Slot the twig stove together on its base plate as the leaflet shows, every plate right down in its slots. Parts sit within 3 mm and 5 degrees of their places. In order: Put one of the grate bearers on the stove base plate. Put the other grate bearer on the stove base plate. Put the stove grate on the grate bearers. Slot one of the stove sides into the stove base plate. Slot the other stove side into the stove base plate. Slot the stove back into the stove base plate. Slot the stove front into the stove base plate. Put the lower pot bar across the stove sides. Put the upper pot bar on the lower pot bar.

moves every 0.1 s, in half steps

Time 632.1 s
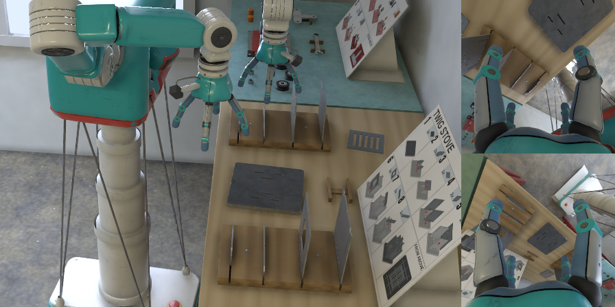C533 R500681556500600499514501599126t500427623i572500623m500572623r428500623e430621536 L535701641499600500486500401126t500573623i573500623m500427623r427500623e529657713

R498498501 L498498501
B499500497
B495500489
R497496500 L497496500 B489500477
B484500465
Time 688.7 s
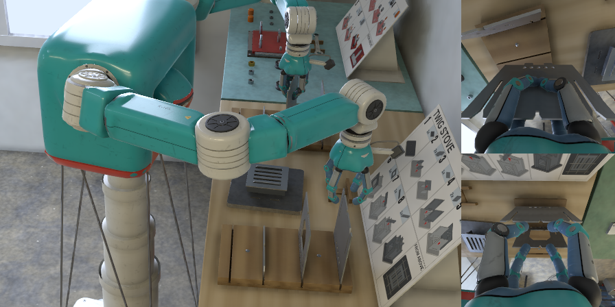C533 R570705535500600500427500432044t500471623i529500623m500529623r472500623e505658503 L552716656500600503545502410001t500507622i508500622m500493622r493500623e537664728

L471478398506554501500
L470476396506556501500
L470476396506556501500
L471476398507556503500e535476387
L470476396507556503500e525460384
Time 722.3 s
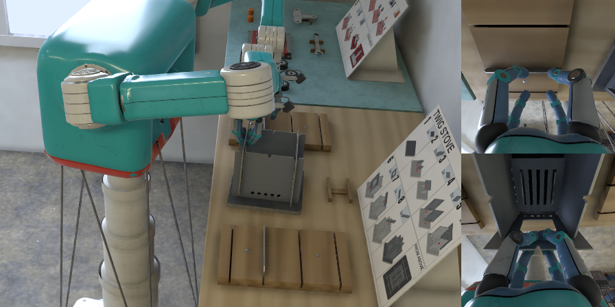C533 R522720603497600500421497439000t500494622i507500622m500507623r493500623e516648534 L535732663500600500568500426044t500529623i529500623m500471623r471500623e532658732

R500522500
R502508499
hold
hold
R500496500500500500500
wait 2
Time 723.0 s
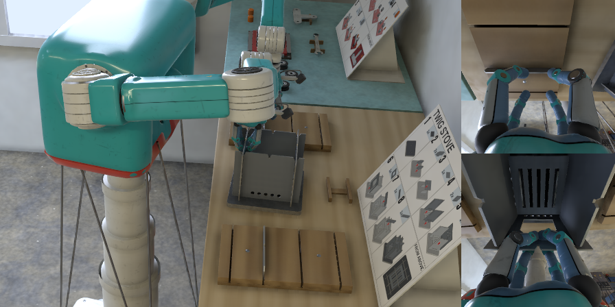C533 R522723603497600500421498438001t500493622i507500622m500507623r493500623e516649534 L535732663500600500568500426044t500529623i529500623m500471623r471500623e532658732

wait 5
Rt500523482i467500468m500465467r533500470
R500500500t500512493i481500487m500480487r518500488
Rt500499500i501500500m500500501r499500500
Rt500498500i502500500m500502500r498500500
Rt500497500i503500500m500503500r497500500
R499502498t500497500i503500500m500503499r497500500
R499500498t500491500i509500500m500509499r492500500
R500494500t500482499i518500500m500519498r482500499
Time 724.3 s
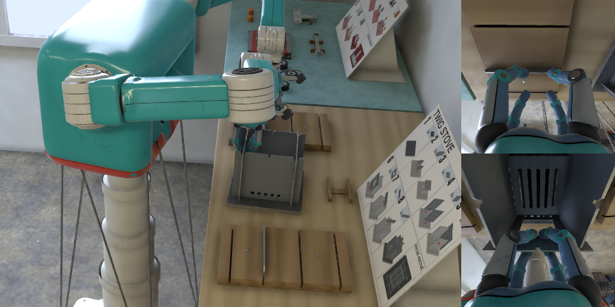C533 R522723603497600500421498439011t500488623i512500622m500512623r487500623e516650534 L535732663500600500568500426044t500529623i529500623m500471623r471500623e532658732

R498488501t500483500m500520499r482500499
R498468501t500489500i512500501m500513500r487500500
R499446498m500505501r494500501
R500428493
R501420484
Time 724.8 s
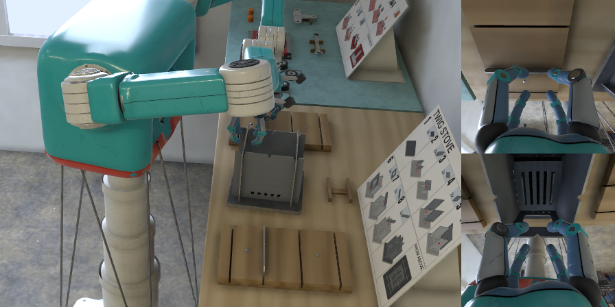C533 R523713602497600500421498439045t500472623i528500623m500529623r471500623e515644532 L535732663500600500568500426044t500529623i529500623m500471623r471500623e532658732

R503440463499498498500
R506472437r501500500
R511502416500496500500
R515520404
R514526399500496500500
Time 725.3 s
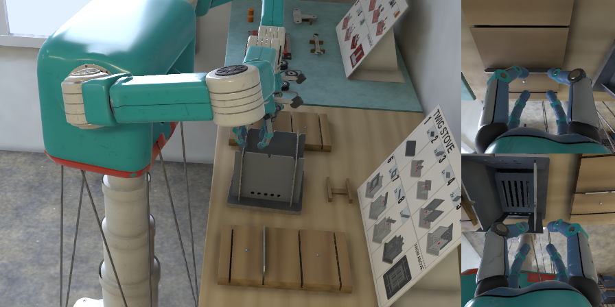C533 R525707584498600500422498437044t500471623i528500623m500529623r471500623e509642515 L535732663500600500568500426044t500529623i529500623m500471623r471500623e532658732

R513526398500496497500
R513526398500496497500
R515528396499496498500e450516425
R516528398499496498500e448514434
R515530404e449514443
